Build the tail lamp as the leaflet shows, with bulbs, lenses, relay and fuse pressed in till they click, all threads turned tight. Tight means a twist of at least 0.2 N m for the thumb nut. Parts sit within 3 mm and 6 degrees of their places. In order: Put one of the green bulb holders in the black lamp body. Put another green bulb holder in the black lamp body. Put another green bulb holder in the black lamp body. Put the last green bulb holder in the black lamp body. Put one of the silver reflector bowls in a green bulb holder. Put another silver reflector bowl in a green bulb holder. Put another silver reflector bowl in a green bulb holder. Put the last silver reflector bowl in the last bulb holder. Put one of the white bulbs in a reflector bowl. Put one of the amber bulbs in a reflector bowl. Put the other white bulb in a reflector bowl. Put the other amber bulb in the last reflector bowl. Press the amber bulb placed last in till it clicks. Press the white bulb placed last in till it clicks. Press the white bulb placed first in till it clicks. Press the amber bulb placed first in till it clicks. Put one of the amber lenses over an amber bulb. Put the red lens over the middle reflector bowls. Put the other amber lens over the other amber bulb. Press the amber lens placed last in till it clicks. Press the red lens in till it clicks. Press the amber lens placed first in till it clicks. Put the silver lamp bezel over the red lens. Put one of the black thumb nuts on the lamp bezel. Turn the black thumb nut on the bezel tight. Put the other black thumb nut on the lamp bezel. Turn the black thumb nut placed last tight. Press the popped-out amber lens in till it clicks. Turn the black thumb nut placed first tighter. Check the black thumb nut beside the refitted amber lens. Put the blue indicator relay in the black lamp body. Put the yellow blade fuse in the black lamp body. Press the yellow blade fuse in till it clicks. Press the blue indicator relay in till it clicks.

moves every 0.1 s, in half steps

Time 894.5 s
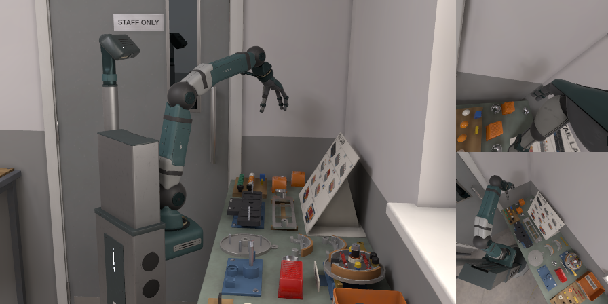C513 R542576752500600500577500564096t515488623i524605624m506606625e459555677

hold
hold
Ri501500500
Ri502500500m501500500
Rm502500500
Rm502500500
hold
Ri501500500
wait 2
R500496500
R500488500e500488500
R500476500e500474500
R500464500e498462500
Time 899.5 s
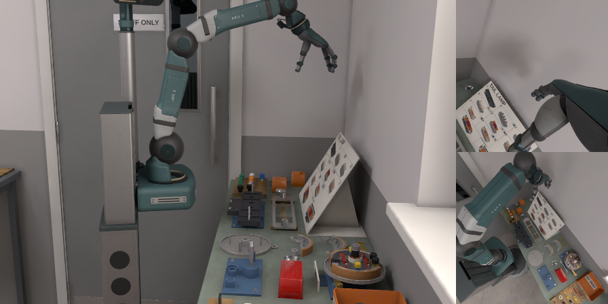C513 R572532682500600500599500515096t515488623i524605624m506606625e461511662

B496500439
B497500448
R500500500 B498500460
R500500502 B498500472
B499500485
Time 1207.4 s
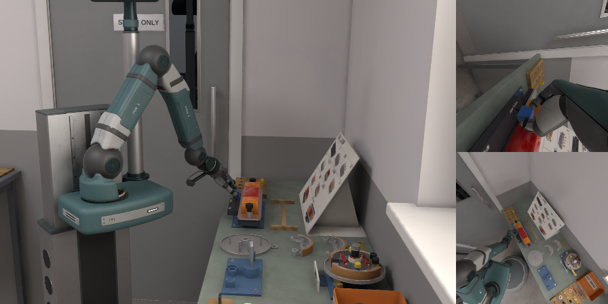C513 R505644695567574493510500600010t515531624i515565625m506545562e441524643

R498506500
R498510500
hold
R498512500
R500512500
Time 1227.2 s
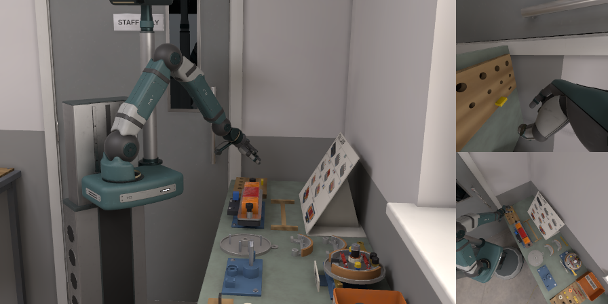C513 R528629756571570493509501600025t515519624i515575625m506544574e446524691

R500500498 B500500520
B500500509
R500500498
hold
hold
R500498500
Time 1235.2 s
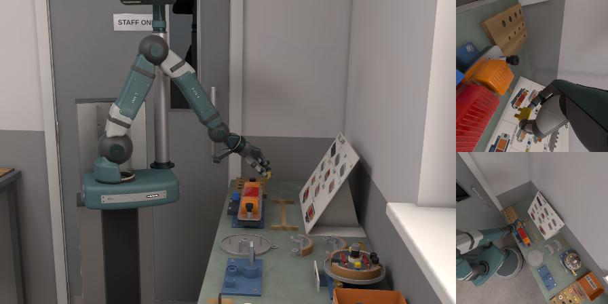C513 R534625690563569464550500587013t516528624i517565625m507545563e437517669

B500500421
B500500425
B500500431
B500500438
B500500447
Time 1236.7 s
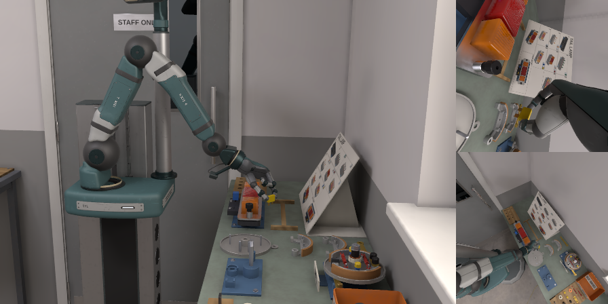C513 R531625625547569445575500566013t517528624i517565625m507545563e432517638

B565500500
B566500500
B564500500
B560500500
B552500500
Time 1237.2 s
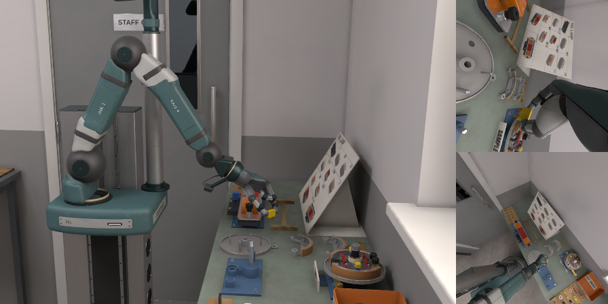C513 R528625592547569445575500566013t517528624i517565625m507545563e429517605

B543500500
B531500500
B518500500
B507500502
B501500509
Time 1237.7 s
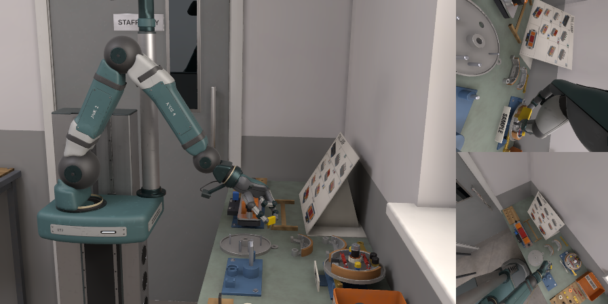C513 R527625581548569446575500566013t517528624i517565625m507545563e428517591

B499500520
R500500502 B499500533
B500500544
B500500555
B500500563
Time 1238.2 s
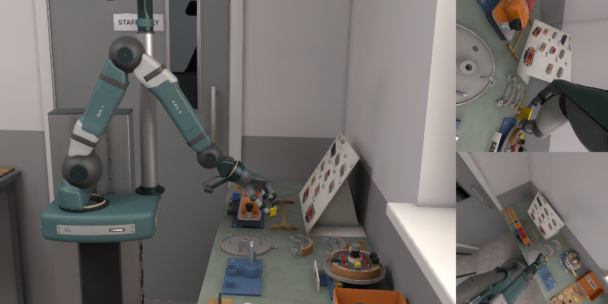C513 R530625601555569453564500576013t517528624i517565625m507545563e430517595

R500498502 B500500571
B500500576
B500500579
R500500500500500500500 B500500580
B500500581
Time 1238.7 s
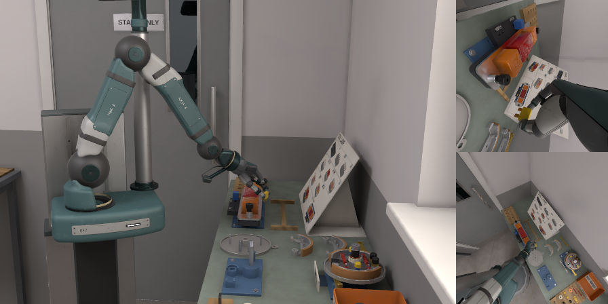C513 R526625639566569471541500591013t517528624i517565625m507545563e432517605

B500500579
B500500575
B500500569
B500500562
B500500553
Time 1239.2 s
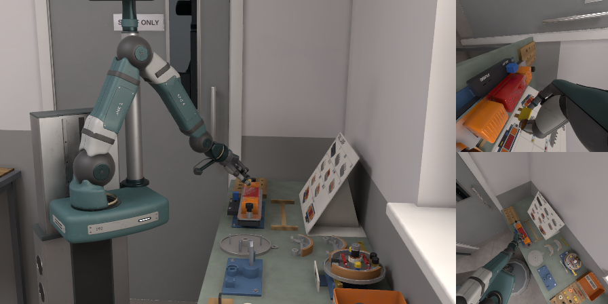C513 R514625671571569488516500599013t517528624i517565625m507545563e431517615

B500500543
R500500498 B500500531
B500500519
hold
R500500498
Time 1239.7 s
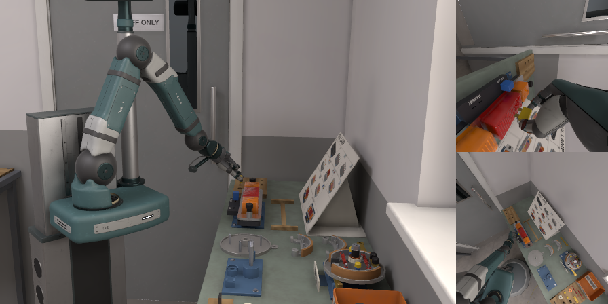C513 R509625680572569494508500600013t517528624i517565625m507545563e430517618

hold
hold
hold
R495494495
R489494490
R480516485502500498500
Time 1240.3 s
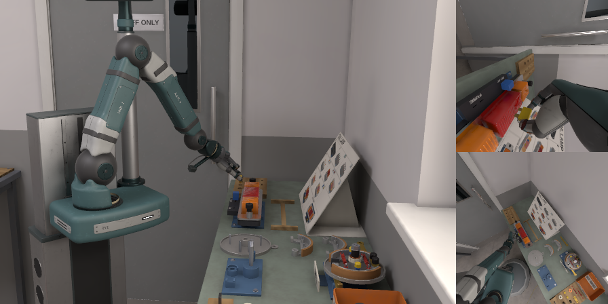C513 R508625679572569494508500600013t517528624i517565625m507545563e429516617

R475544480
R477570482
R482578485502500500500
R488566490t504523493
R495546495
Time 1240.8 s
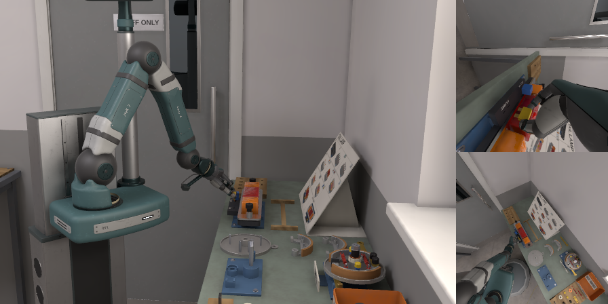C513 R503640675573569495509499600013t517528624i517565625m507545563e437521624

R498522498
R500508500
hold
hold
R500500500496498499500
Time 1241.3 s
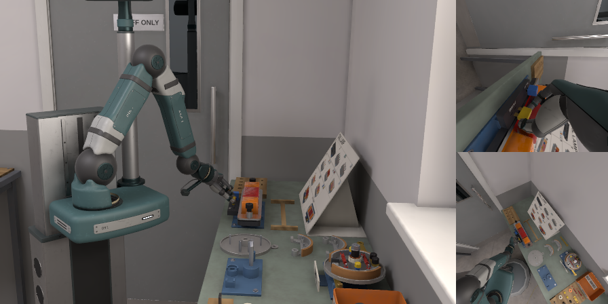C513 R503643675573569495509499600013t519528624i517565625m507545563e440523626

R500504500492496499500
R500508500494496501500t501523492
R500510500496498501500
R500506500
R500502500
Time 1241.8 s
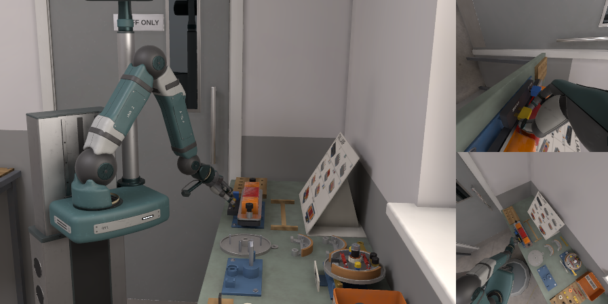C513 R503645675573568493506503600013t518528624i517565625m507545563e440524627

hold
hold
R502500502
hold
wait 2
R500502500t500522492
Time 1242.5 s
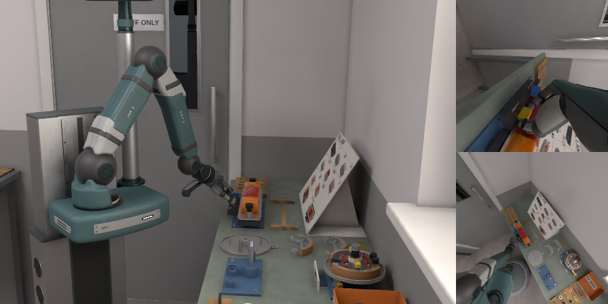C513 R503645675573568493506503600013t518528624i517565625m507545563e440524627

R500504500
R500504500
R500504500
R500506500
hold
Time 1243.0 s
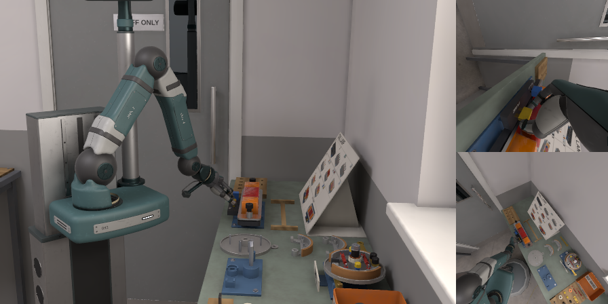C513 R503646675573568493506503600013t516528624i517565625m507545563e441524628

hold
R498504498
hold
hold
R500508500t504526491i503473489
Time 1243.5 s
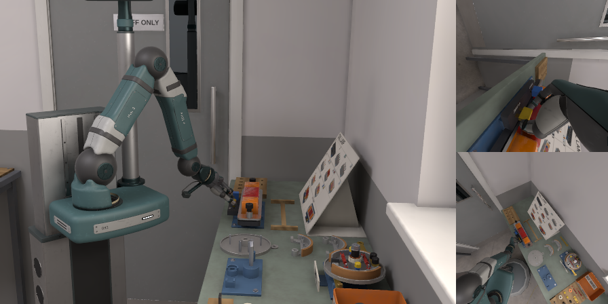C513 R503646675573568493506503600013t516528624i517566625m507545563e441524628

R500514500t504531488i504468486
R500516500t505532487i505468485
R500516502
R500514500
hold
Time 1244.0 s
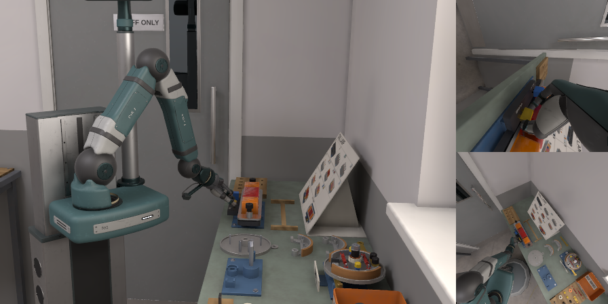C513 R503647675573568494506502600012t514528624i515565625m507545563e442526629

R498508500
R498504500
hold
hold
Rt505525491i505475490
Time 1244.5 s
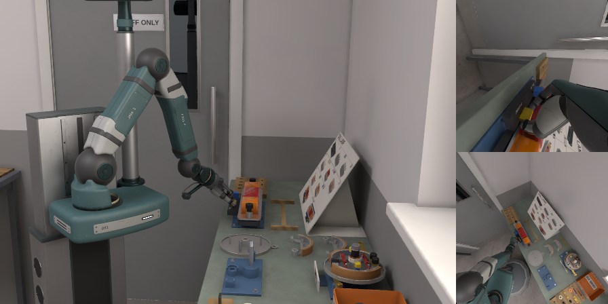C513 R503647675573568493506503600012t515528624i515565625m507545563e442525629

Rt501509498i501491498
Rt500499500i499501500
Rt499497500i497503500
Rt500495500i499504500
Rt501491500i500508500m500499505
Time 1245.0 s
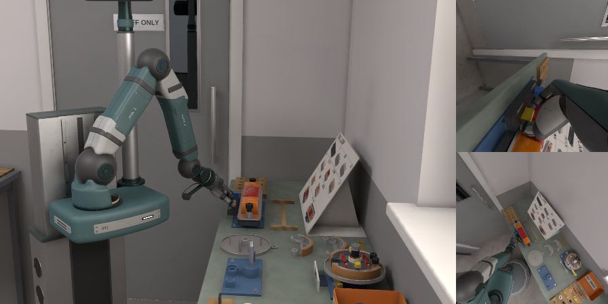C513 R503648675573569493506503600017t514525624i515569625m507545563e442526629

Rm500499506
Rt501496500i501503500m500500506
R500498500m500500506
R500486500i500499500m500500505
R500472500t500501501m500499504
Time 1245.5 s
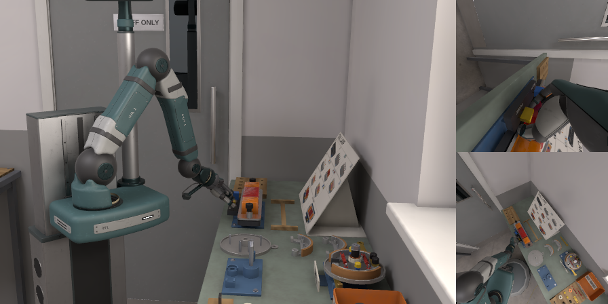C513 R503647675573568493506503600026t515519624i515574625m507544572e442525628

R498466500
R500470500
R500482500
hold
hold
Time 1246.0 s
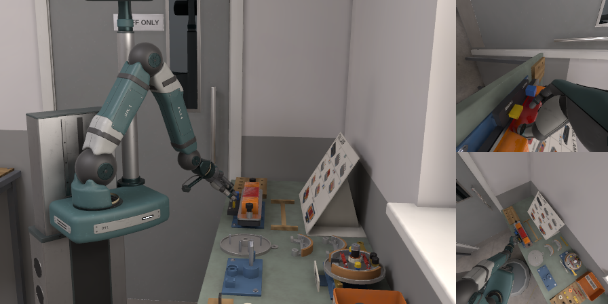C513 R503641675573569493506503600024t515519625i515574625m507543574e438522625

R500500500
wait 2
R500498500502502502500t500506500i500495500
R502498500503506507500
R502496500504510515500t500506500i500495500
R502496500507514519500t500506500i500495500
R502496500508518524500t500505500i500495500
